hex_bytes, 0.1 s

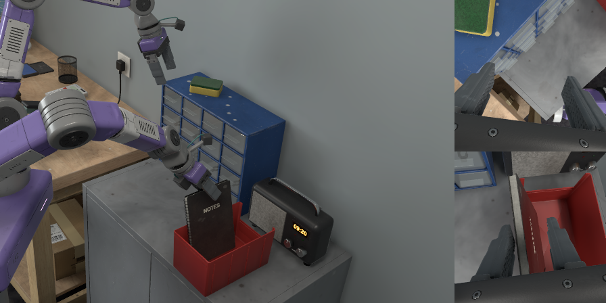R 42 907 1260, 56 78 26, 64 -21 -74, 42. L -110 720 1576, 36 93 2, -21 11 -97, 84. Camera 2013, 5 53 85, 100 -10 0

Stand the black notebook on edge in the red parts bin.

8038017D58008008008ED8008008008008008001B7
